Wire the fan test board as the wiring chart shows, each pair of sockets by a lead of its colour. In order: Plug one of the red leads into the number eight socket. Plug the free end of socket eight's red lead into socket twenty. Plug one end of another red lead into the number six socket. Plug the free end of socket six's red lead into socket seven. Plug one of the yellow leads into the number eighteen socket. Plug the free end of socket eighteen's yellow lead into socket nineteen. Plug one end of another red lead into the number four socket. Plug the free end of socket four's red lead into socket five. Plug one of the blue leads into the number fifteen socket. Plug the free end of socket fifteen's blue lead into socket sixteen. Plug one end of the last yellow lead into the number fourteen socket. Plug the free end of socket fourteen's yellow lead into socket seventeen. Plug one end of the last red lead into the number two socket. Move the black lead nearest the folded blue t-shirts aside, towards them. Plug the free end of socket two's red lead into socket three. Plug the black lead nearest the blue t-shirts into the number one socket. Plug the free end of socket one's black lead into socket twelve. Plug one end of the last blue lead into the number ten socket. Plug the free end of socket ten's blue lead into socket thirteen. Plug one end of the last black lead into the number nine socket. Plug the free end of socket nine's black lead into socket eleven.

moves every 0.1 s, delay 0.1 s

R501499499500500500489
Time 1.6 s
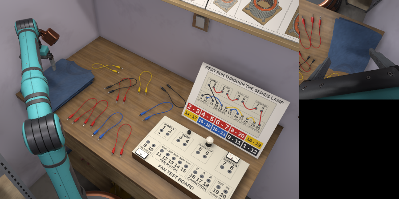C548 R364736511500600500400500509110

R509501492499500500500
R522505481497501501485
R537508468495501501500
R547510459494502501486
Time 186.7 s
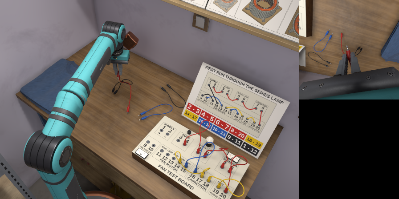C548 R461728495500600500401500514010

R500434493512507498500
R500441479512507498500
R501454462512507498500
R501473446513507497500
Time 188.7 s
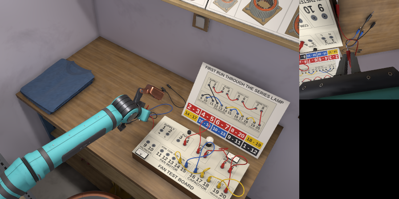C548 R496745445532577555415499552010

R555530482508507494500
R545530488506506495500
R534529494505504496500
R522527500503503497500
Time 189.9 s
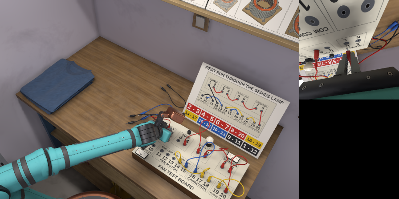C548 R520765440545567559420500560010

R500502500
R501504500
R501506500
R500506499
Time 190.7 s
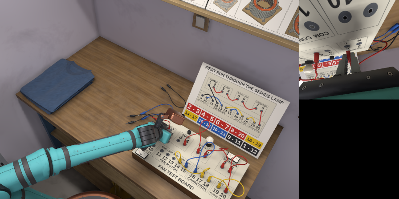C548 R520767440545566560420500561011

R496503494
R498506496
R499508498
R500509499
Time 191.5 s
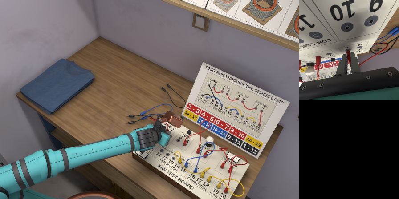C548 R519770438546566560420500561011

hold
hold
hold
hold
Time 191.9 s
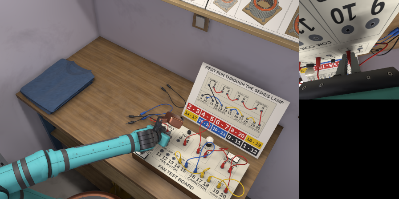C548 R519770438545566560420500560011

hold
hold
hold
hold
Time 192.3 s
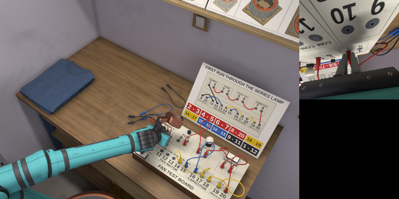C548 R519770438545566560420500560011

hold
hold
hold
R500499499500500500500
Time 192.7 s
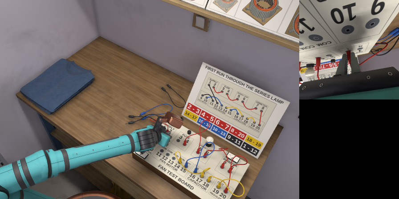C548 R519770438545566560420500560011

hold
hold
hold
hold
R500499499500500500510
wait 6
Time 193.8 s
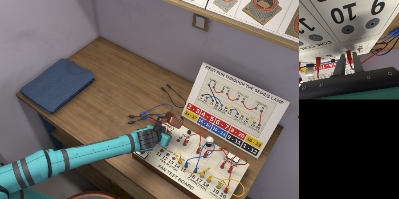C548 R519770438545566560420500560021

hold
R498494497499500500500
R495485494
R494475493498503502500
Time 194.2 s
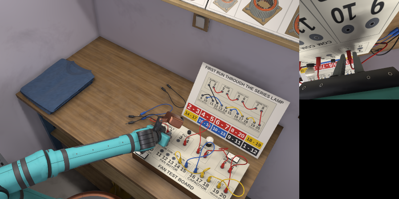C548 R518770438545566560420500560021

R495468494497510503500
R498466498495517505500
R501466500494521505500
R503468503494523506500
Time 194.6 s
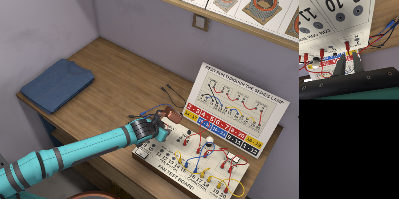C548 R517758437550571549430500571021

R504470506495523506500
R505474511495524506503
R505478516496524506500
R505485521496524507500
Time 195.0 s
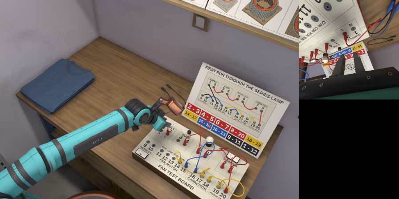C548 R518750440555578531451500587024

R505490524497523508500
R505495526497523508500
R505498528497523508500
R504500528498523508500
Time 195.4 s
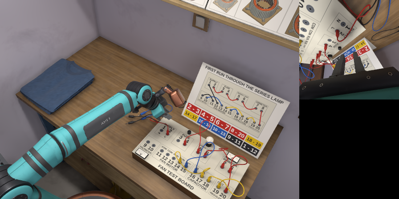C548 R520747447554583515473500596024

R504502528499523509500
R503503527499523509500
R503505528500523509500
R502506528500523509500
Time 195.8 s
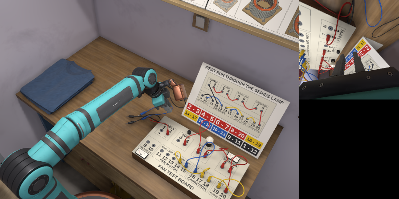C548 R522749458546589499503500600024

R502507528501523509500
R502507528501523508500
R502507529502523508500
R502507529502523508500
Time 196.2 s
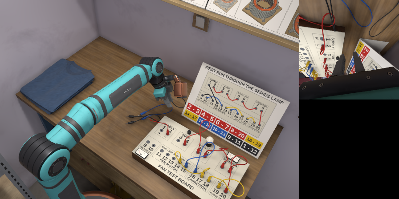C548 R523751468536593489529500596024

R502508529503523508500
R502509529504522508500
R501509529504522508500
R501509529505522508500
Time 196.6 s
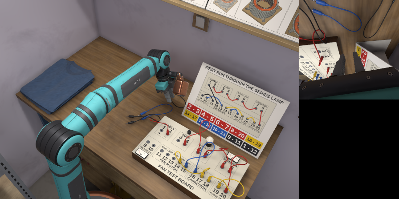C548 R524754477526596485551500586024

R501509530505523507500
R502509530506523507500
R502510530506523506500
R502511530507523506500
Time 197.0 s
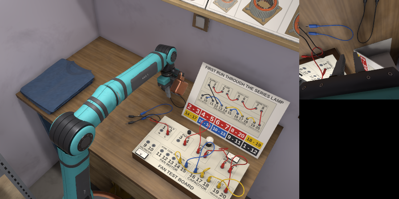C548 R525758488513598486574500567024

R502512530507523505500
R502513529507523505500
R502515528508523505500
R502518526508523504500
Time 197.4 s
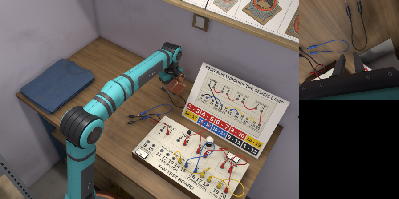C548 R526763498504600492589500545024

R502521523508523503500
R501524520508521503500
R501526518507517502500
R501522514505512501500
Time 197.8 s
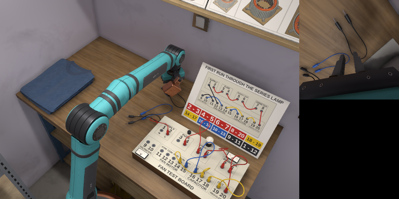C548 R527771506500600500598500522024

R500513509
hold
R499500500
hold
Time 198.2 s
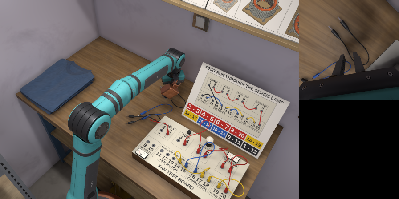C548 R527775508500600503599500517024

hold
R492490493501492500500
R484482486502484501500
R476479479503478501500
R473482476503476501500
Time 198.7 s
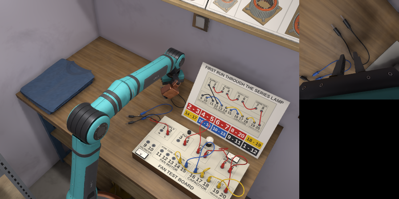C548 R524772506499600504596500527024

R471488475503475501500
R470492474502475501500
R469494474502475501500
R469495473502476502500
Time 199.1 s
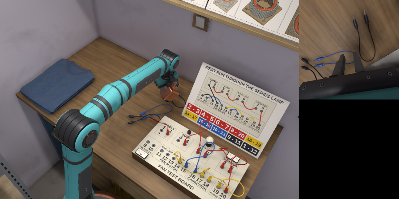C548 R515768498496600506585500553024

R468497473502476502500
R468497472502476502500
R468498473502476502500
R469498472502475502500
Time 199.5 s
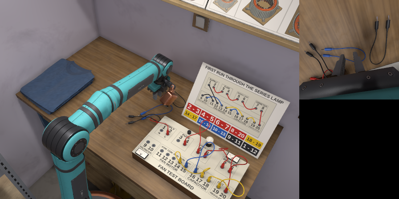C548 R506767490493599507569500572024

R469499472501475503500
R468499472501475503500
R468500472501476503500
R468501472501476502500
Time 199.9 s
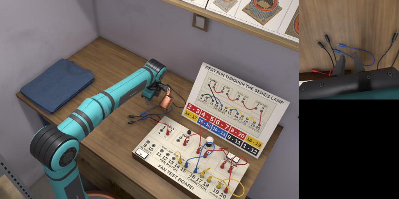C548 R494767480487599506543500590024

R469502472501476502500
R469503472500476503500
R470507473500475503500
R471511474500476503500
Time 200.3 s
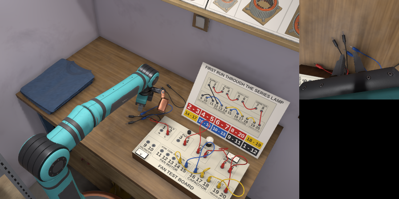C548 R484769472484599503516500599024

R474517476500480503500
R478520480500485502500
R486516487500491501500
hold
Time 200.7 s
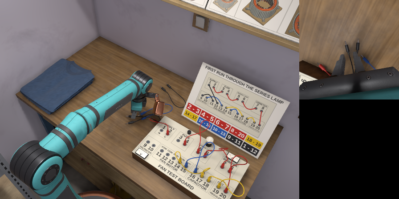C548 R476774464481598499494500600024

R498502497500498500500
hold
hold
hold
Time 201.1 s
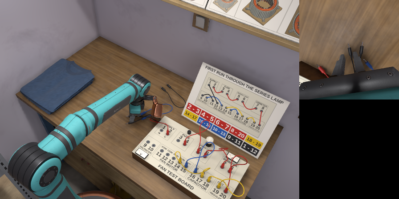C548 R475776463480598498491500600024

R499508500
R499518501
R499524501
R499523501
R499519500
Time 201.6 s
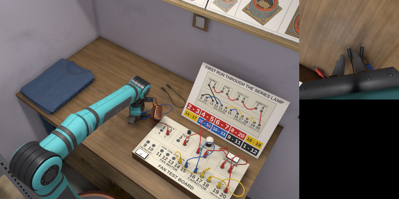C548 R475782464480598498491500600024

R499515499
R500509499
hold
hold
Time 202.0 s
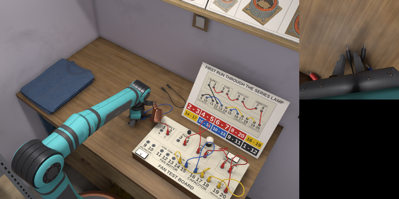C548 R475786464480598498491500600024

hold
R499499499500500499476
hold
hold
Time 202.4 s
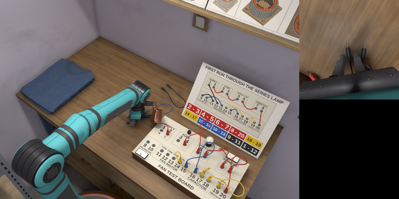C548 R475787464481598498491500600012

hold
R499494499
R499485499
R499473499
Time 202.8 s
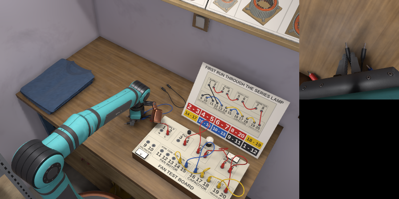C548 R475787464481598498491500600010

R498462500
R494454502500500499500
R489449504
R483448506500500498500
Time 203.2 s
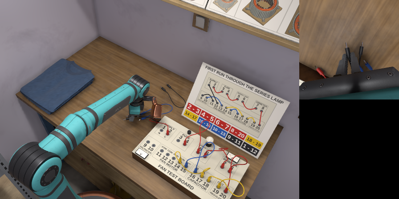C548 R474776464482598498491500600010

R477448508
R473450509500499498500
R470451511
R469452511501500499500
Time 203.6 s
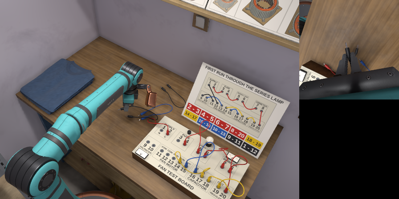C548 R467757468485599498490501600010

R468453513501500499500
R467454513501500499500
R466455515500500499500
R465456516500500499500
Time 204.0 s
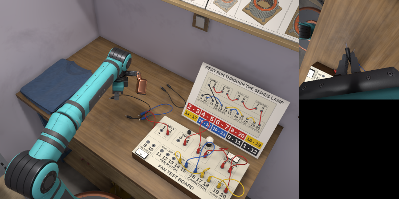C548 R456742472487599499490500600010

R464457517500500499500
R464458517501500499500
R463460518501500498500
R463461519
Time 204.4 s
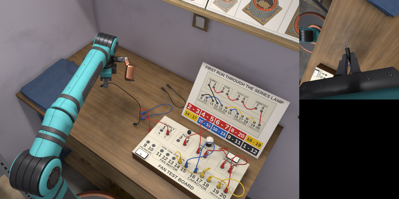C548 R445728478489599499491500600010

R462461520500500499500
R463463519500500499500
R466465517
R474473513
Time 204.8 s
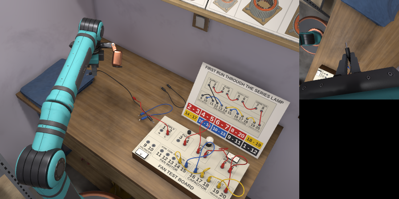C548 R432715485491600499491500600010

R484484507
hold
hold
hold
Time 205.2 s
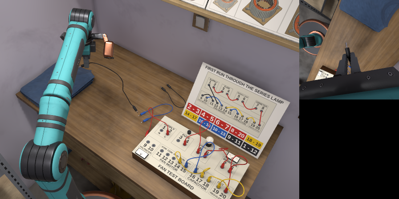C548 R427710488491600499491500600010

R500499499
hold
hold
hold
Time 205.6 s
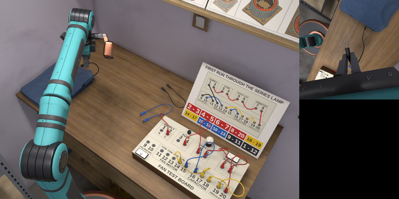C548 R427710488491600499491500600010

hold
hold
hold
hold
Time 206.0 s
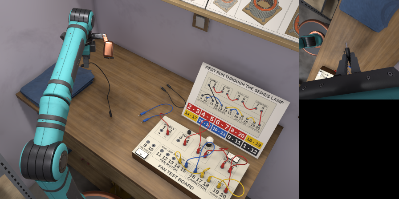C548 R427710488491600499491500600010

hold
hold
hold
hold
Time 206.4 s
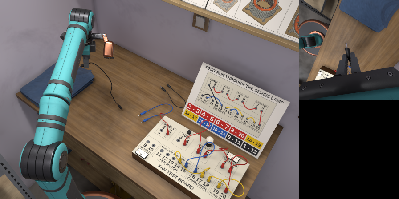C548 R427710488491600499491500600010

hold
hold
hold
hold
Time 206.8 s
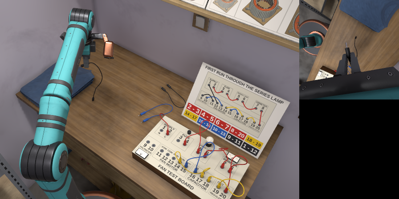C548 R427710488491600499491500600010

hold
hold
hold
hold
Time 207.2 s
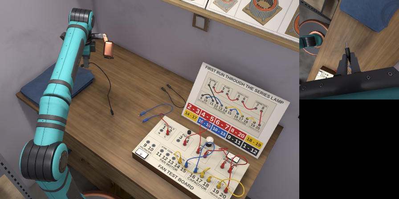C548 R427710488491600499491500600010

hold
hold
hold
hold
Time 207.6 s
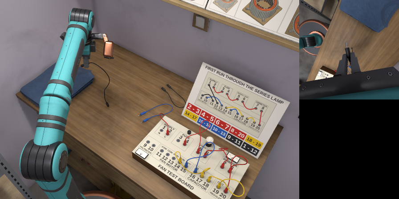C548 R427710488491600499491500600010

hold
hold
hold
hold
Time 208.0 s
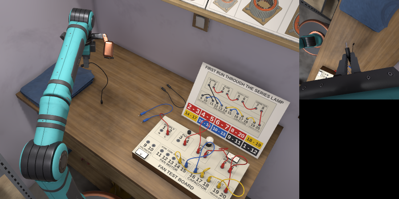C548 R427710488491600499491500600010

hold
R497513493
R493528487500500501500
R489544479500500503500
